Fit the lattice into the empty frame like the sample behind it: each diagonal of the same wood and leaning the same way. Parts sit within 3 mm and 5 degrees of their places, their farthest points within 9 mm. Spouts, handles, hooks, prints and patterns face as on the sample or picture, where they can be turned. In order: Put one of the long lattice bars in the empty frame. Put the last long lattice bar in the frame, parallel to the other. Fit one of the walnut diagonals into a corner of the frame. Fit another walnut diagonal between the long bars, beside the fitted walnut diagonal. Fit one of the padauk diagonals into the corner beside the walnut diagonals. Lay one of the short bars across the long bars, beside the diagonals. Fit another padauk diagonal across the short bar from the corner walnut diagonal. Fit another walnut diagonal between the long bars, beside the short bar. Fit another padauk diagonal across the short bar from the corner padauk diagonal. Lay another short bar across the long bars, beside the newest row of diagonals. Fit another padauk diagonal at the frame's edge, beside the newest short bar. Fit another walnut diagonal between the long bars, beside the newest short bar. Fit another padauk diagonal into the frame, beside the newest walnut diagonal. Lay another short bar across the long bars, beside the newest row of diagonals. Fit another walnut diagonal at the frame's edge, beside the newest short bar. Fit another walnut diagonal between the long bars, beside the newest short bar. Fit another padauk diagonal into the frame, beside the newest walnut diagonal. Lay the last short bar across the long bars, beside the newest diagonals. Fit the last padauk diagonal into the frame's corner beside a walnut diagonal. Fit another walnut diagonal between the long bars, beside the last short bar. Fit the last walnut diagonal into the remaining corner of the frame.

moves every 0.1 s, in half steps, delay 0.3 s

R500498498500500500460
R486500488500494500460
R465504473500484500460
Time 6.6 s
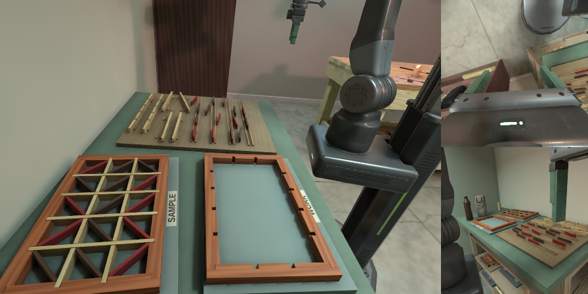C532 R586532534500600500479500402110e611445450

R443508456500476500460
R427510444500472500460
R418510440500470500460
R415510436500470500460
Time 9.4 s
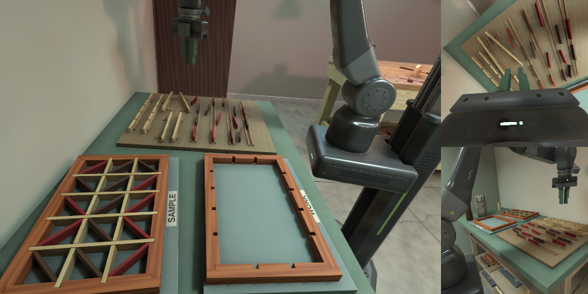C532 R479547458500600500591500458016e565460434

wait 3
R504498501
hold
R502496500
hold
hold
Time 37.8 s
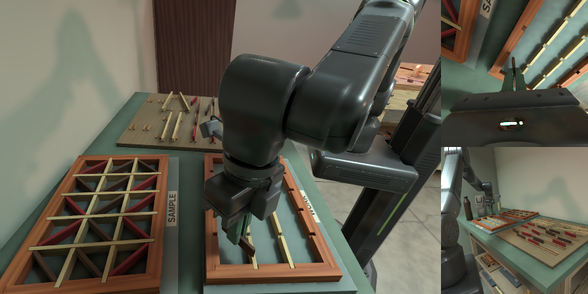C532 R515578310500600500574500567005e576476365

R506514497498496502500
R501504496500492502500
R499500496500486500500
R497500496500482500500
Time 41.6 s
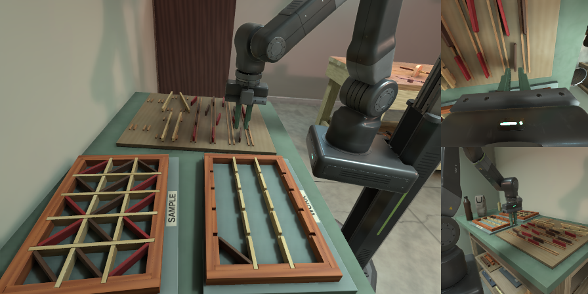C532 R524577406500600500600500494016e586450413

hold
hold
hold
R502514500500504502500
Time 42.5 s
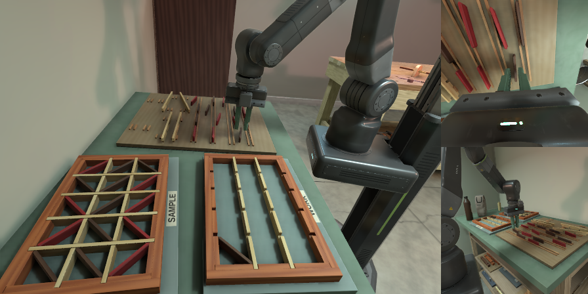C532 R525581409500600500599500488016e583451414

hold
R502498500500500500484
hold
hold
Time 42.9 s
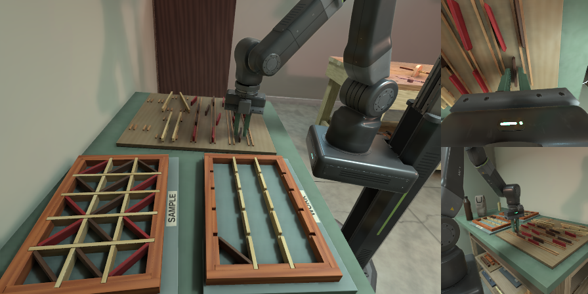C532 R525585409500600500599500487016e580452413

R500500502
hold
hold
R502496502
R502478502
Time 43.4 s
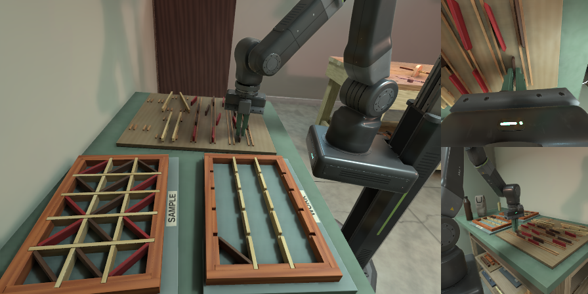C532 R525585409500600500599500487005e580452413

R501458496
R504454473500492500500
R504462447500482500500
R504474418500478500500
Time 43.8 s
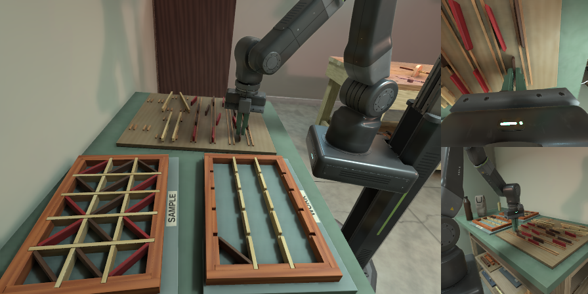C532 R525583409500600500599500487005e582452413

R505486402500476500500
R506492396500474500500
R506496396498474500500
R504498396498474500500
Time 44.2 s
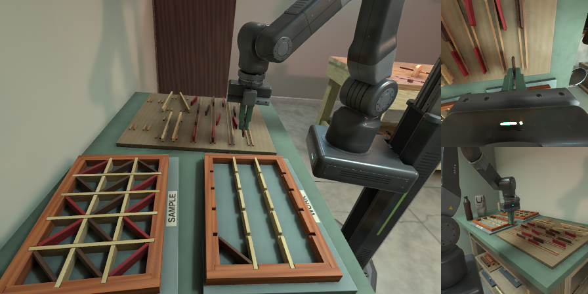C532 R525575398500600500600500498005e588450411

R504500394498474500500
R504500394498476498500
R506498396498476498500
R507498398498474500500
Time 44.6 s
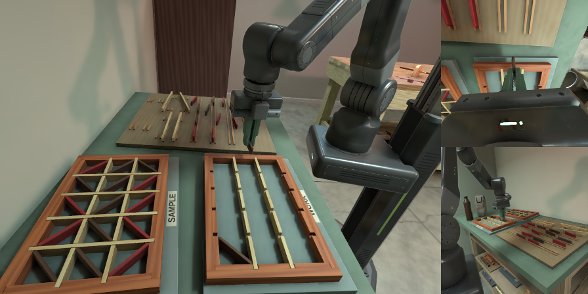C532 R526574375500600501598500518005e588452401

R507500398498474500500
R504500396500474500500
R504500396500474500500
R504500396498474500500
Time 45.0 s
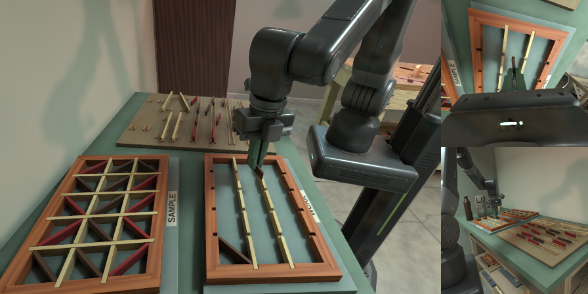C532 R527574351500600500593500537005e587456390

R505502400498476500500
R505508416498478500500
R504512435498478500500
R504510457498486500500
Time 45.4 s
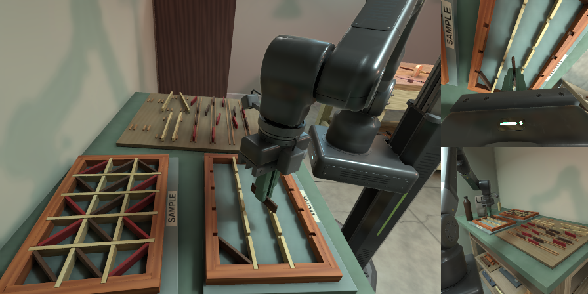C532 R528574328500600501584500555005e585463378

R502510473500494500500
R500506490500498500500
hold
hold
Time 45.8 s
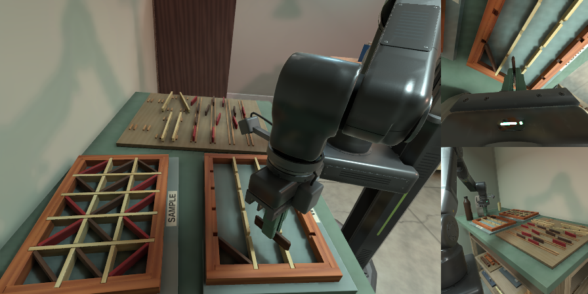C532 R529577312500600500575500567005e584469368

hold
hold
hold
hold
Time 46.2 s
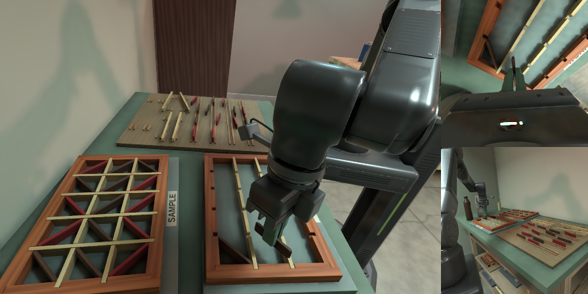C532 R529578311500600500574500567005e584470367

hold
R500516502
R500532502
R502536502
R504528499500498500500
R504514497500494500500
R503504495500492500500
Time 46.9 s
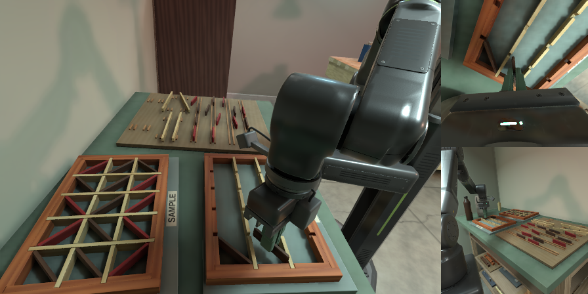C532 R529582311500600500574500567005e583472366

R499502496498486500500
R497502494498482500500
R500504498
R502506500
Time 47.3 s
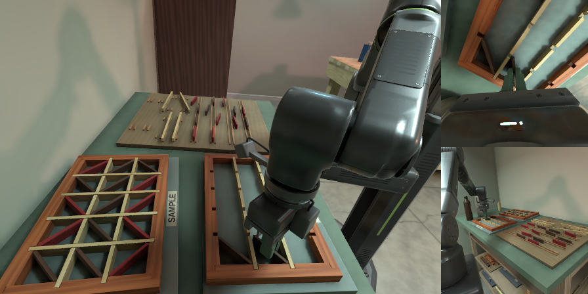C532 R529585310500600500571500571005e582473364

R502506500500500500500
hold
hold
R500502502
R500500502500500500511
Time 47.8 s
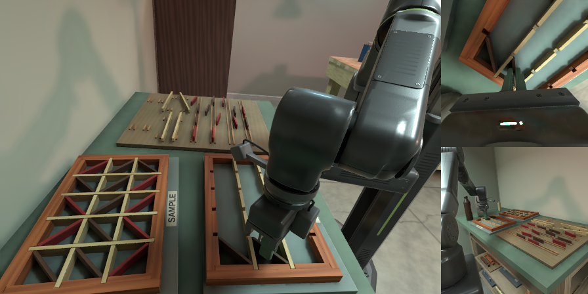C532 R529585309500600500566500576005e582474364

hold
hold
hold
R502494502
R502476502
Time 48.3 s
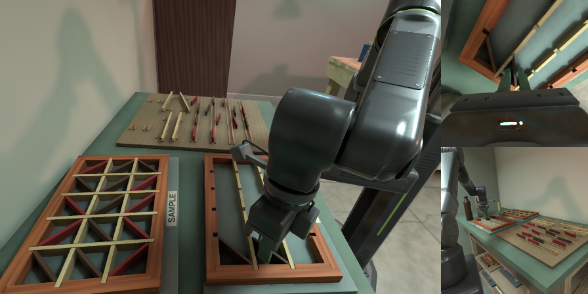C532 R529585309500600500565500576016e582474364

R501458506500502500500
R494456529500508500500
R486466557500516500500
R478478582500522500500
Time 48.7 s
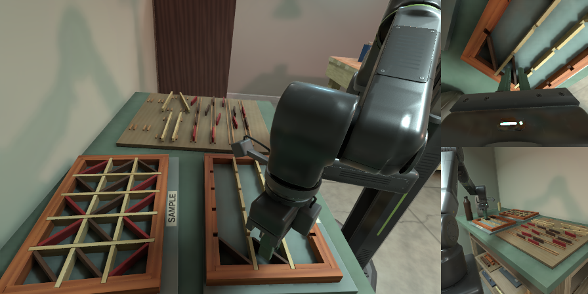C532 R529582309500600500566500575016e583473365

R475486599500524500500
R474492605500524500500
R474496605500524500500
R474498605500524500500
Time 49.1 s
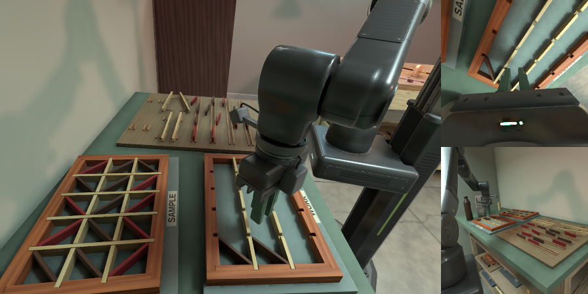C532 R525576323500600500575500566016e583466373

R476498605500524500500
R476500605502526500500
R474500605502526500500
R474498605500524500500
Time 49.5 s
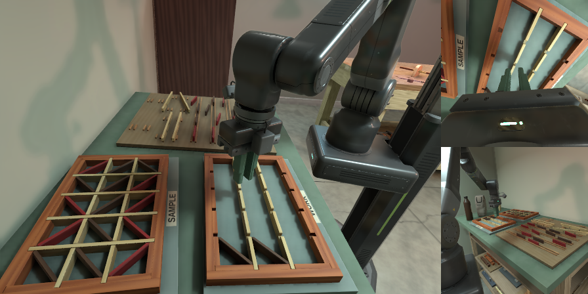C532 R519575346500600499586500551016e581460385

R474498605500524502500
R474500607502524502500
R476500605502524500500
R476500605500524500500
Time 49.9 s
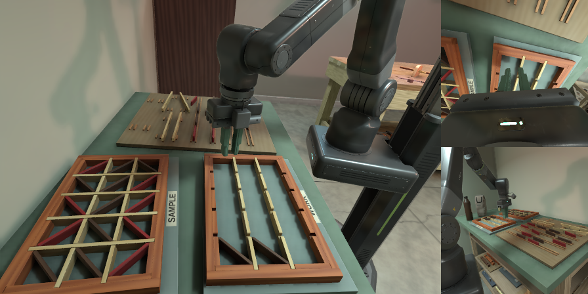C532 R513575369500600499594500534016e579457396

R475502603500524500500
R479504588502524500500
R484508569502520500500
R491508546500512502500
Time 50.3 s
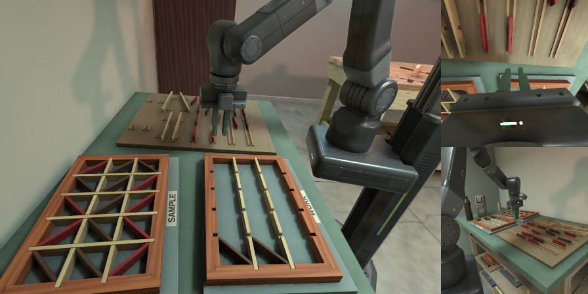C532 R507575393500600499599500515016e576456405

R496506527500506502500
R500502512
hold
hold
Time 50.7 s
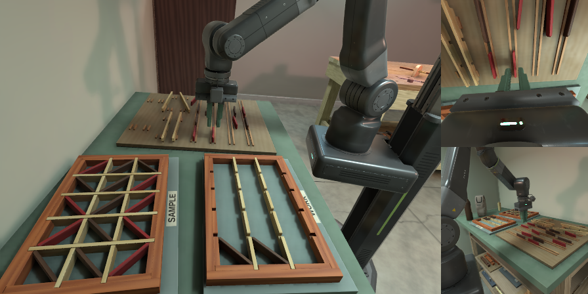C532 R504577406500600499600500503016e572456411

hold
hold
R502498500
hold
R502498500
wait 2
R502514500500502500500
R504530501
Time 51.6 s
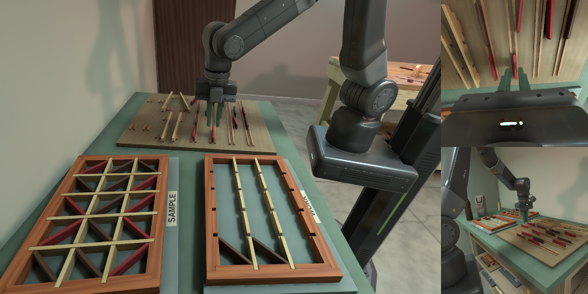C532 R503578407500600500600500502016e572456412

R504534501
R502528502
R502516502
hold
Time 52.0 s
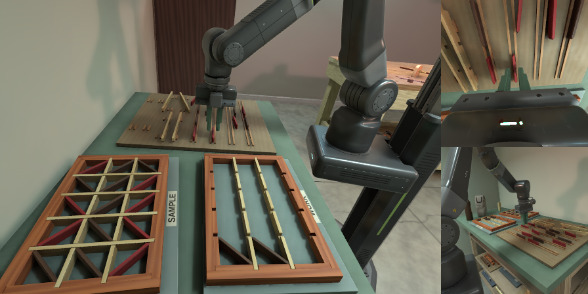C532 R504582407500600500600500501016e570458411

hold
R502498500500500500484
hold
hold
hold
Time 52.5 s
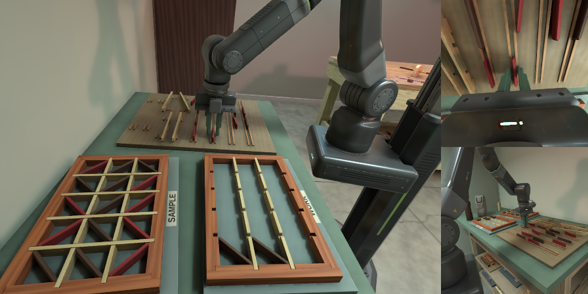C532 R504585407500600500600500501016e568459410

R502496502
R502478502
R504458497500502500500
R513454478500506500500
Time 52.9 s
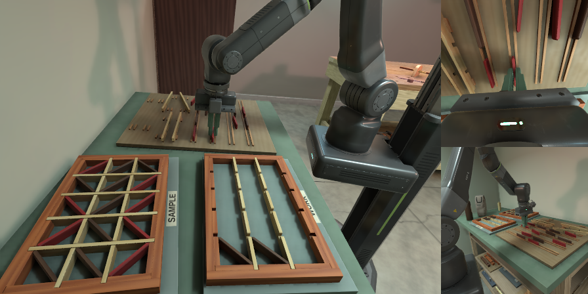C532 R504585406500600500600500501005e568459410

R521462454500512500500
R532474430500514500500
R538484415500516500500
R539490409500516500500
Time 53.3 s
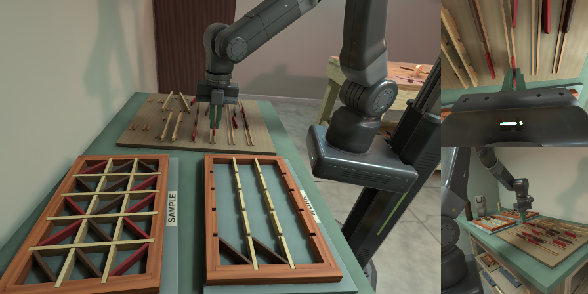C532 R505577403500600500600500498005e572456411

R539494409498516500500
R539498411498516500500
R541500411498516500500
R539500409498518500500
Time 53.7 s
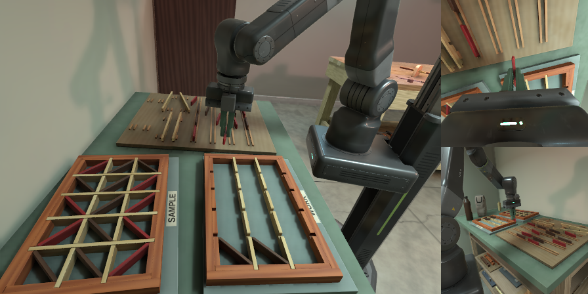C532 R513574384500600501599500486005e579454405

R539498411498518498500
R539498411500516498500
R539498411500516500500
R539498411498516500500
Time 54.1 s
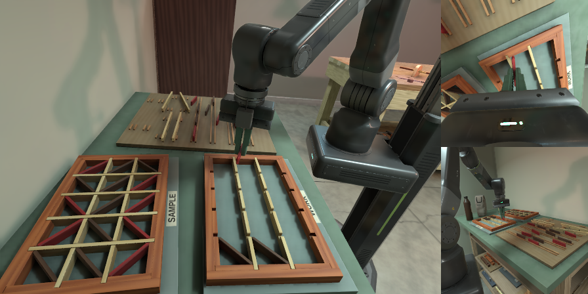C532 R521574364500600500596501473005e584455397

R539498411498516500500
R537500411498516500500
R537500411500516500500
R539500411500516498500
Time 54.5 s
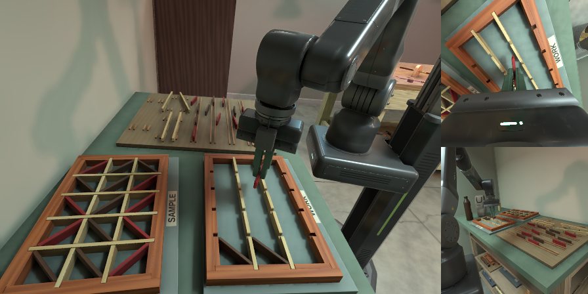C532 R530574344500600500592500461005e587457388

R537504413498516498500
R531508426498516500500
R526512443498514500500
R517510463498508500500
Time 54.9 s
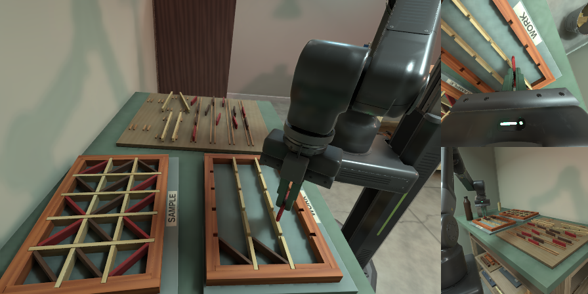C532 R538574323500600501586500450005e590460378

R509508478500504500500
R505504491500502500500
hold
R500498502
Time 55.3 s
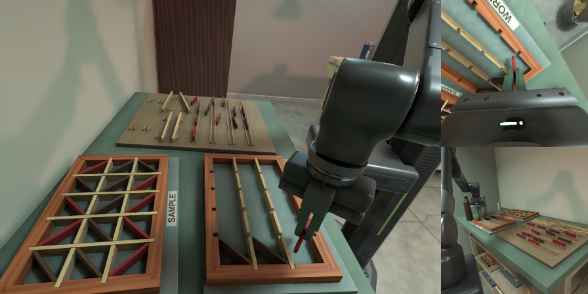C532 R543577312500600500582500442005e592465370

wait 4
R499498504
hold
hold
hold
